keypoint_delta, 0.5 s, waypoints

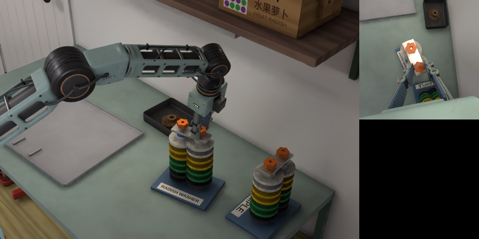R 63 878 1149, -7 95 30, 61 -20 77, 34. Base. Camera 1116, 0 59 80, 100 0 0

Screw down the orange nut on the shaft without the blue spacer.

R489499500508497523531504482 B500500500
